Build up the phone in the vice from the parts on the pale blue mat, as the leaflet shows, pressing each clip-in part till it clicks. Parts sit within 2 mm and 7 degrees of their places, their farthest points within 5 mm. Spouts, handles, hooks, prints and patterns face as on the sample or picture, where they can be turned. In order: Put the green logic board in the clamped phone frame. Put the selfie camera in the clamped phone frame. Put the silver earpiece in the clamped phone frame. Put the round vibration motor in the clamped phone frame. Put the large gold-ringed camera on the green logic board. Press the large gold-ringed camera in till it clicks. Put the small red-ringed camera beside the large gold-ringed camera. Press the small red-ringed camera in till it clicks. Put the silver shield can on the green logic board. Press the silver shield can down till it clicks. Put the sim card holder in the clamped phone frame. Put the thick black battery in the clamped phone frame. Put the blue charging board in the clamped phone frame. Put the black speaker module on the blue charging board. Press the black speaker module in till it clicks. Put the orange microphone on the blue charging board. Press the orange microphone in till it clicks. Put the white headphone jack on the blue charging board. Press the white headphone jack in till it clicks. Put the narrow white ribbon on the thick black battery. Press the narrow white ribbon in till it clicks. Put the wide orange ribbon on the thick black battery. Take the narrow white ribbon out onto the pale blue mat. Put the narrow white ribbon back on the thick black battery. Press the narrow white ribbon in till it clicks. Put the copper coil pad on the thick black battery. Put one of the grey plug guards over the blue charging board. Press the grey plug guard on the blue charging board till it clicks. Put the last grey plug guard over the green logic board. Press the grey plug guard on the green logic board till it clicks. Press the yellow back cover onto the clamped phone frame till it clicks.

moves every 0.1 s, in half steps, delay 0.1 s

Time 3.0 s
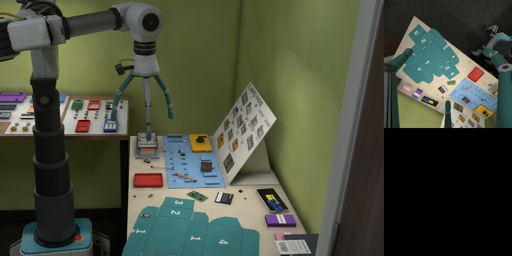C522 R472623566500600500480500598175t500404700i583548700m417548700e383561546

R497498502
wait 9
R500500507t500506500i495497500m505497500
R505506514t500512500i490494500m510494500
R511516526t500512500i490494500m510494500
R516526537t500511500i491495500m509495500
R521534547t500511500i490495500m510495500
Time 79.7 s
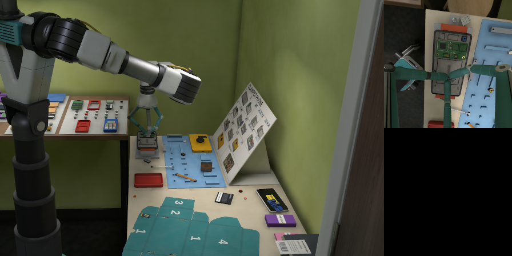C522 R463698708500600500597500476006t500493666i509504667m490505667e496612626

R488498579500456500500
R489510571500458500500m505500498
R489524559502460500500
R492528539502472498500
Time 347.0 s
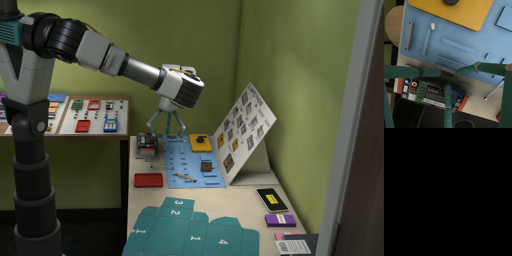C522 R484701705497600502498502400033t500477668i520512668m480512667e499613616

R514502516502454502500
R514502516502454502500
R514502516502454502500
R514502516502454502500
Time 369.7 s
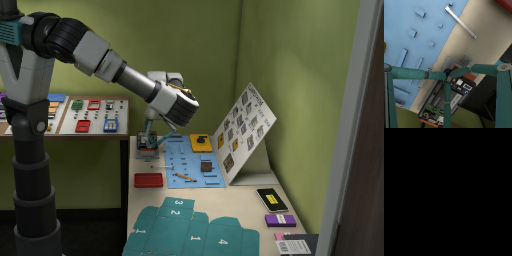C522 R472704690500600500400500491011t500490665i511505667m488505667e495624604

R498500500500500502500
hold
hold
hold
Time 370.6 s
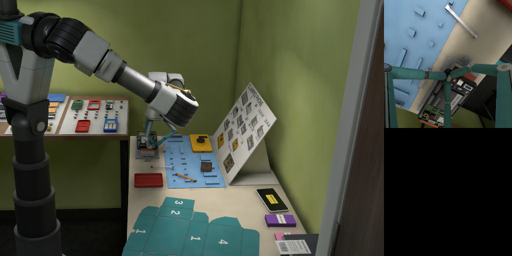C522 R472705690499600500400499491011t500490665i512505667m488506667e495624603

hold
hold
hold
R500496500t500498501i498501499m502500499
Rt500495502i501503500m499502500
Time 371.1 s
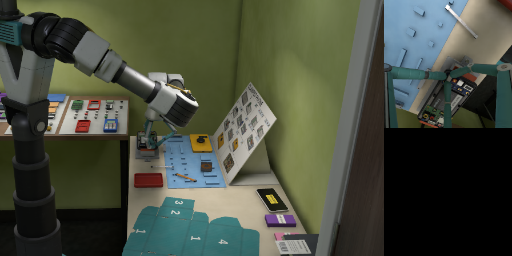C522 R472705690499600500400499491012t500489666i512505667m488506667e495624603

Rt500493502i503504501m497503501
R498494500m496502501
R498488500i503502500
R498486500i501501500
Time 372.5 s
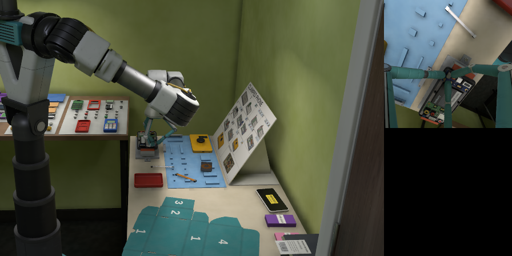C522 R472703690499600500400499491011t500488668i511506668m489506668e495624604

R496498499t500505500i495498500m505498500
R498506500t500505500i496497500m505498500
R498514500t500505500i496497500m505498500
R498520500t500503498i496497498m504498498
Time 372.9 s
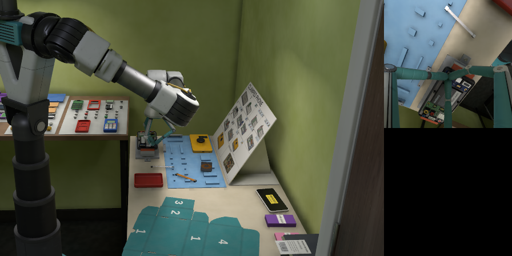C522 R472703690499600500400499491000t500494668i506504668m494504668e495624604

R498522500t500503498m504498498
R498526498t500512492i485492491m514491491
R498528498t500521485i475486482m524486482
R496528497t500525481i471483477m529482477
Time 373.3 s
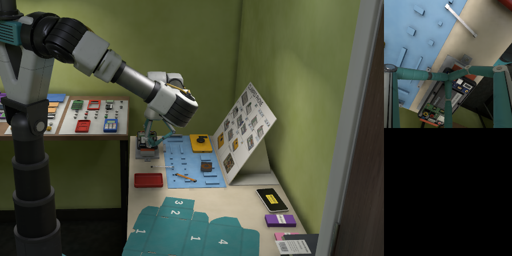C522 R472705690499600501400499491000t500496665i505503665m496504665e494624604

R496524497
R494514497t500523483i471483479m528483479
R494502497
R494490497
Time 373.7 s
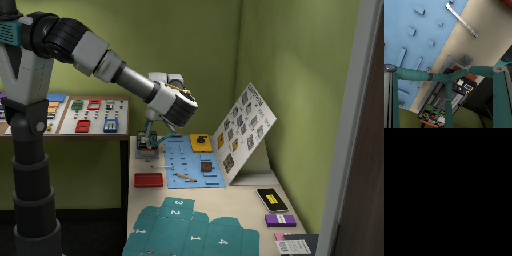C522 R472705690499600501400499491000t500497664i505503664m496503664e494625604

R494480497
R494478497t500523483
hold
Rm528483478
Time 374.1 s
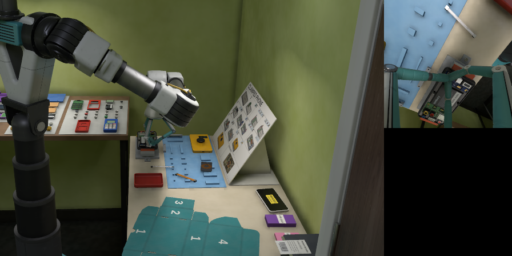C522 R472702690499600500400499491000t500497664i505502665m496503665e495624604

hold
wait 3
R496498497t500520486i475486482m525486482
Rt500515490i480489487m519489487
Rt500511493i485493492m514492492
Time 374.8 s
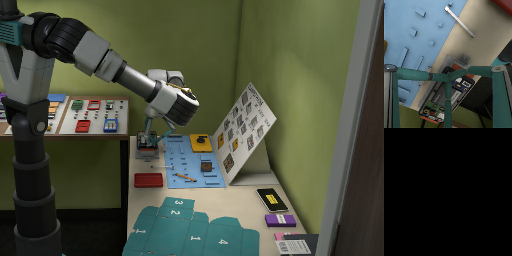C522 R472702690499600500400499491000t500497665i505502665m496503665e495624603

Rt500506496i490496496m509496496
Rt500501499i496499499m503499499
Rt500499500i499501501m501501501
R498496500m500501500
R498488500t500495500i503503501m497503500
R499478496500500498500t500487501i511507501m489507501
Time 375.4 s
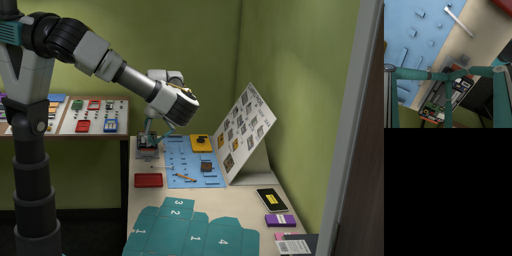C522 R472702689499600500400499491001t500493666i506504667m494505667e495623603

R505472481501504490500t500482501i516510501m485509501
R512474459501508482500
R522492433500512472500i506503500
R531514416501516466500m498500499
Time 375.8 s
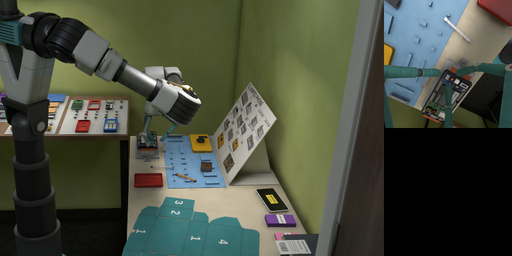C522 R475698683509600501401509495037t500475667i521514668m479514668e497621599

R534532406500518462500
R534540408500518462500t500501501
R527546425499516465500i500499499m500499500
R520550444498512471500t500501500
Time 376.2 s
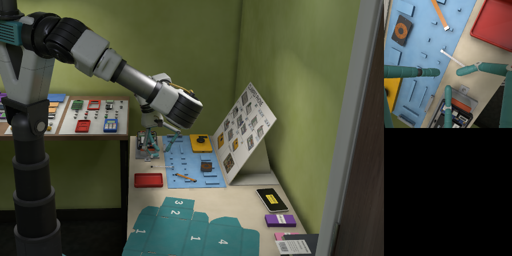C522 R483705667531595499405531505036t500476668i521513668m479513668e497620589

R511544467497508481500i499499500m501499500
R502532484498504490500i499499500
R499518496
hold
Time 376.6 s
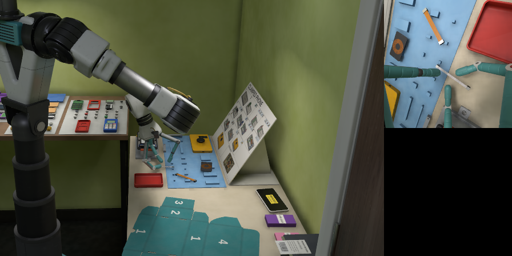C522 R485711663539592497408539508034t500476667i520512668m480512667e495623588

hold
hold
R498500502t500502500i497499500m502499500
R500504502t500508500i496497500m507496500
R502508500t500510500i496497500m504498500
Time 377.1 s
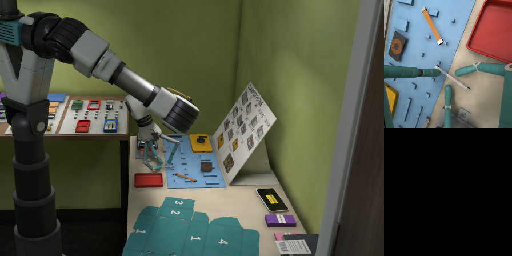C522 R485712663539592497408539508028t500480667i518510668m482510667e495624588

R502512500t500505500i496497500m504498500
R502512500502500500500t500503500i495498500m504498500
R502510500t500502499i497499499m503498499
Rt500508496i492496495m509495495
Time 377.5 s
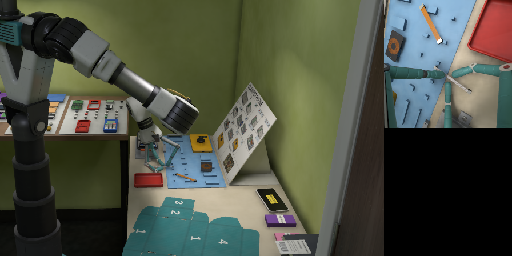C522 R486714663539592497408539508015t500487667i512507667m488507667e495624588

Rt500513493i487493492m514492492
Rt500497502i501501502m499501502
Ri505503505m494504505
Ri505504505m493505505
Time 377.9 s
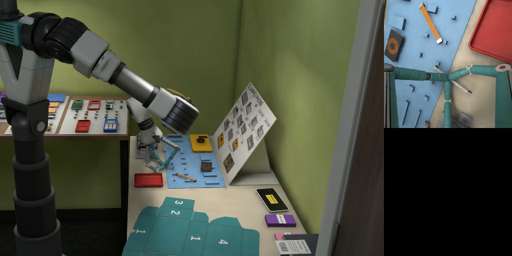C522 R486715663539592497408539509009t500489666i510505666m491505666e495624588

Rt500496503
Rt500502501i499500502m501500502
Rt500505500i497499501m503498501
R498498498t500506500i496498501m504498501
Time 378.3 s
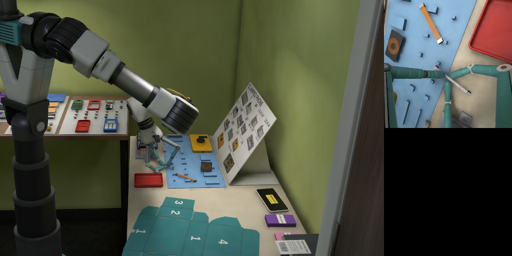C522 R486714663539592497408539509009t500488668i509505667m490505668e495624588

Rt500505500i496498500m504498500
Rt500505500i500499500m505498500
Rt500505500i501501500m500500499
Rt500501500i499500499m501500499
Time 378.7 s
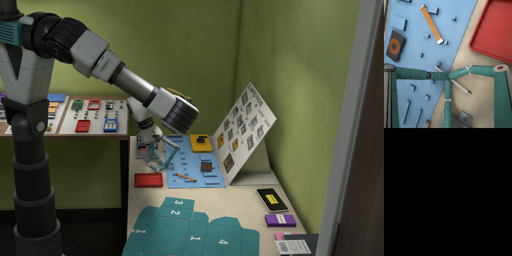C522 R486714663539592497408539509002t500495667i508504668m493504668e495624587

Rt500501499i495498498m503498498
hold
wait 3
R498490500
R498480500500496500500
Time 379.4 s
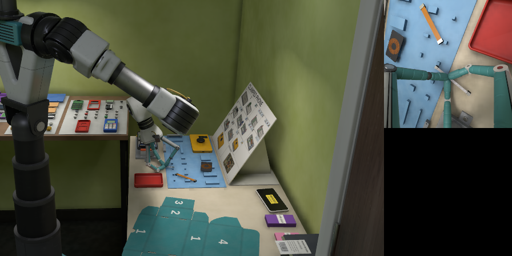C522 R486714663539592497408539509001t500495666i507503667m493503667e495624587

R496464499500484500500
R496454501500470500500
R493456503500468500500
R495472503
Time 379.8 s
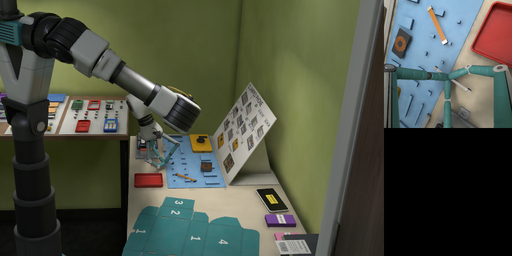C522 R486708664539592502408539498001t500495666i507503667m493503667e497619585

hold
R498496502500498500500
hold
hold
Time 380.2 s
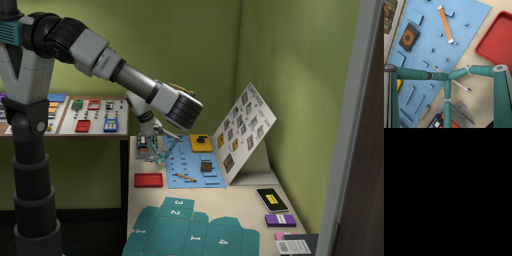C522 R486706664538592504408539492001t500494666i507503667m493503667e497618584

R495486503500488500500
R493476509500476502500
R487468518500464502500
R484468528498458502500
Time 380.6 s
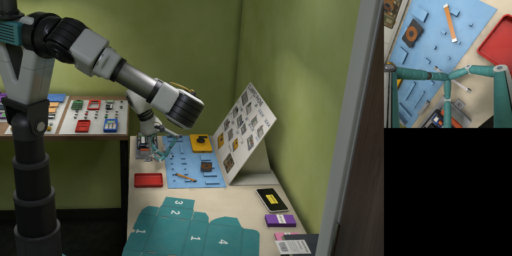C522 R485703666537593509409538481001t500495666i507503667m493503668e499616583

R480474537498456502500
R480480541500454502500
R477486543500454502500
R479488543500454502500
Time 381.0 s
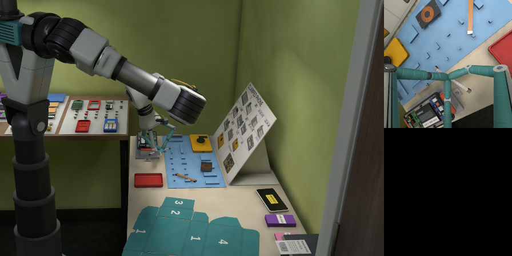C522 R481699674532593518418537456001t500495666i507503667m493503668e500614585

R479490543500454502500
R479492543500454502500
R479492545500454500500
R479492545500454500500
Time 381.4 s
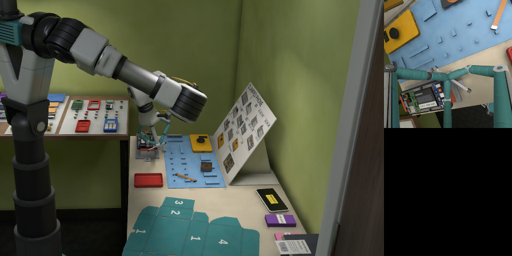C522 R478698682525593525434536434001t500495666i507503667m493503668e500613587

R479494545500454500500
R481494546500454502500e508486517
R479492545500454502500
R479492545500454502500
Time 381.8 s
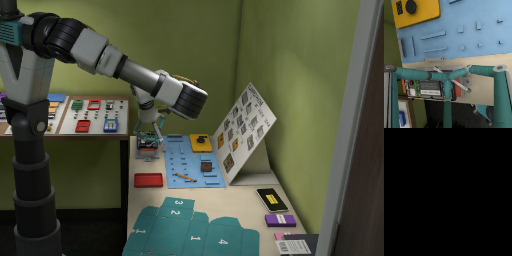C522 R474697691516594531455535418001t500495666i507503667m493503668e501612591

R477492545498454500500
R479494547498454500500
R481496548500452500500
R481502548500452500500
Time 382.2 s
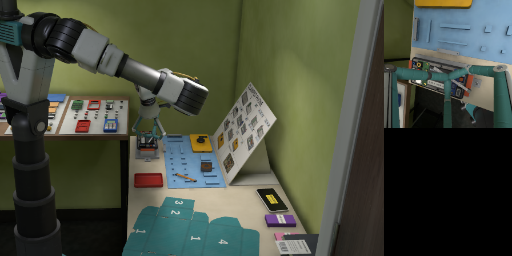C522 R470697700507594533481534408001t500495666i507503667m493503668e502612597

R482512542500454500500
R484520538498456500500
R488524525498468500500
R492524513500482500500
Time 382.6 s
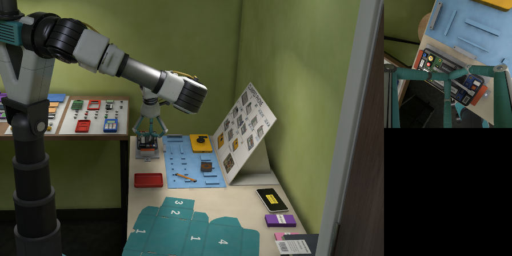C522 R467700707498595533506533406001t500495666i507503667m493503668e501613603

R495516503
hold
hold
hold
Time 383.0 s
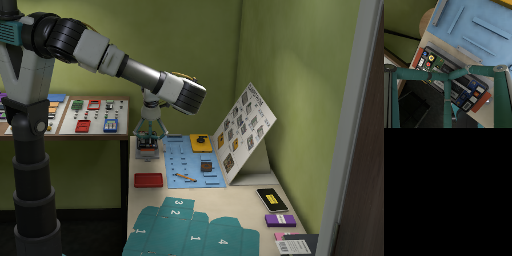C522 R466702707497594533508533406001t500495666i507503667m493503668e500614603

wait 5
R496498499498500498500
R496500499498502498500
R494500499498502498500
R494500497498504498500
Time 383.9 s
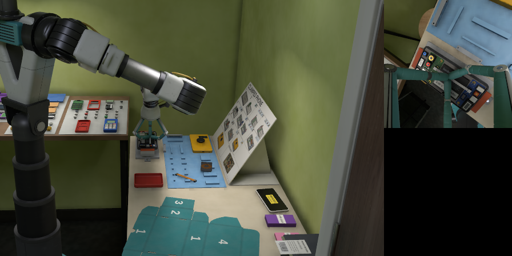C522 R466703707498595532508532406001t500494666i507503667m493503668e500614604

R496500497
hold
R498502500
R496502499
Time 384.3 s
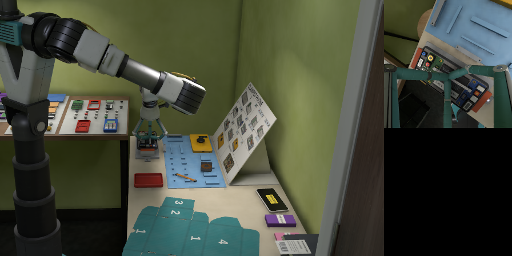C522 R466703707499595532507532405001t500494666i507503667m493503668e500614604

R496504499
hold
hold
hold
R498498500t500499500i499501499m501501499
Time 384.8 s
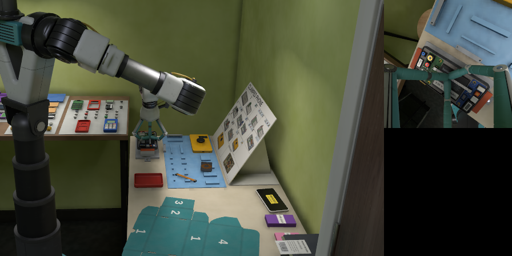C522 R466704707499595532507532405001t500494666i507502667m493502667e500614604

Rt500495501i502503500m498503500
Rt500493501i505504500m495504500
Rt500494501i505504501m495504501
Ri504503501m495503501
Rm497503501
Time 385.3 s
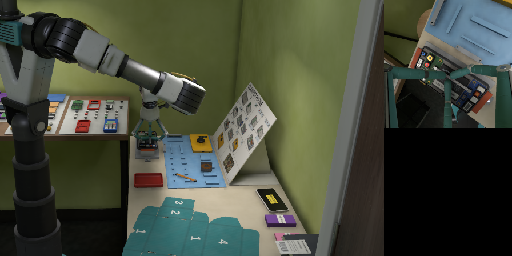C522 R466703707499595532507532405012t500487668i511506667m489506667e500614604

R496498499
R496494499i502501501
R496490499
R498486500
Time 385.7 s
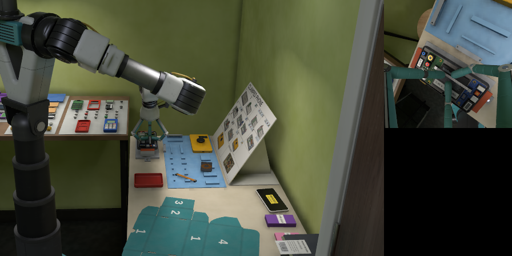C522 R466703707499595532507532405016t500487668i512507668m487508667e500614604

R500486500m501499500
R498490500i499499500
hold
hold
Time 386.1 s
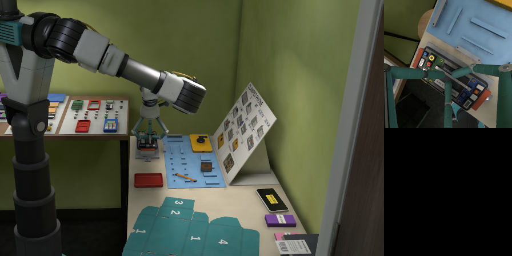C522 R466701707499595532507532405015t500487668i512507668m488507667e500614604

hold
R497496508t500505500i495497500m504497500
R495498518
R493498531t500505500i495497500m504497500
R494500542t500505500i495497500m504498500
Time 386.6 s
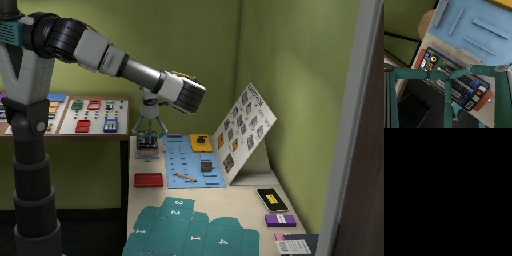C522 R466701710499595532507532405004t500492668i507504668m492504667e500614606

R494498540t500505500i495497500m504498500
R496500530t500504499m504498500
R496508516i497498497m503499498
R497516506t500504497i495497496m504498497
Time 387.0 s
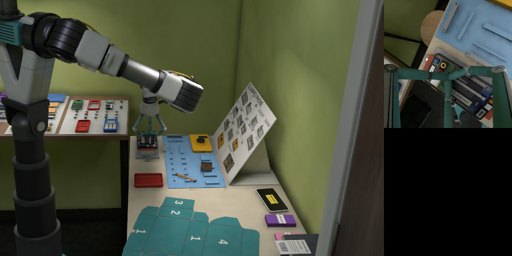C522 R465702716499595532507532405000t500495668i505503669m495503668e498616612

R498522500i495497497
R498524500
R498524500m503498499
R498528500
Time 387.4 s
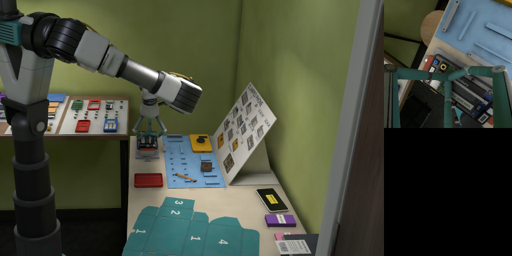C522 R465704716499595532507532406000t500495667i504502666m495503666e498617612

Rt500503499i496498500
hold
R498516498i496499501
R498506498t500502500
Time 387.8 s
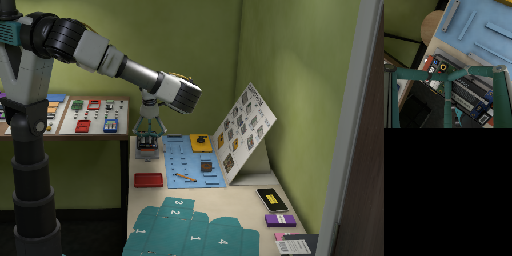C522 R465704716499595532507532406000t500495666i505502665m495503665e498617612

R498492500
R496482499
R496482499i497499500
hold
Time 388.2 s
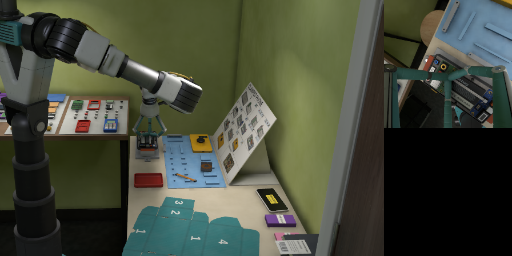C522 R465702716499595532507532405000t500494667i504503668m495503667e498616612

hold
hold
R498496500
R498494500
R498486500t500497499i502502499m499501499
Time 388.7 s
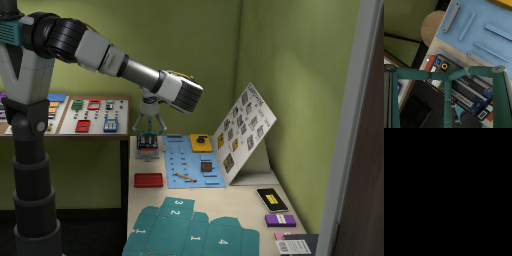C522 R465702716499595532507532405000t500494667i505503668m495503667e498616612

R498478498498498500500t500488500i510506500m491506500
R504468488496486499500t500482500i515509500m486509500e513474494
R509466479494472499500i513508501m488507501
R517472468490462499500i507504500
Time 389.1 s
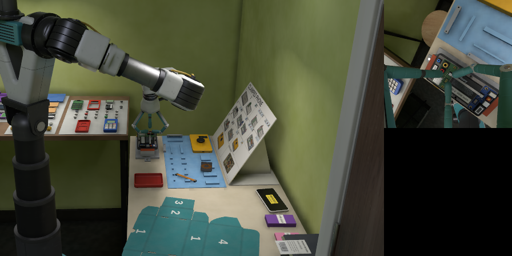C522 R466697714497595530514530406031t500477667i518511668m482511667e500612611

R520482463490458499500
R522490459490456497500
R523496457490456497500t500501501i500499500
R523500455490456497500
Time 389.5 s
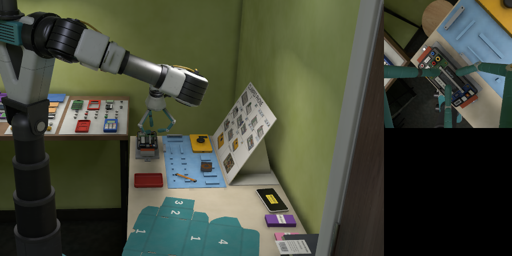C522 R470695707492597522539524411035t500476667i521512668m480512667e502608607

R523502457490458497500t500501500
R523504457491458495500
R521504457493456495500
R521504457493456495500
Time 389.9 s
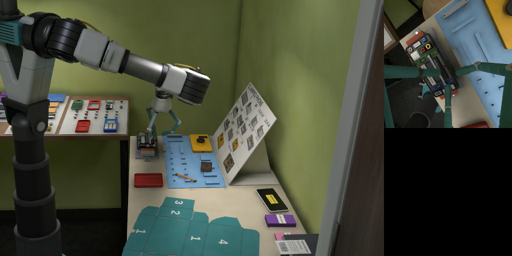C522 R474696698489598514562518424034t500477667i521512668m480512667e504606604

R521502455495456495500
R521502455495456493500
R521502455495456493500
R521504455495458493500
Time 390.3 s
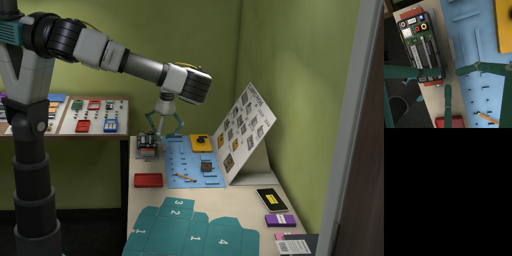C522 R479697690490599508581513443034t500477667i521512668m480512667e505604599

R519504456495458493500
R521504455497456493500
R521502457497456495500
R521504455497456495500
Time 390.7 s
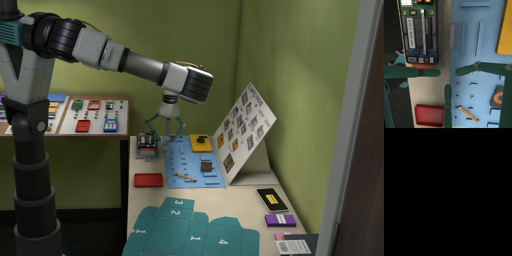C522 R483698681492600504594509467034t500477667i521512668m480512667e505601595

R519504454497458495500
R519504454499456494500
R521502455499456494500
R521502455499456494500
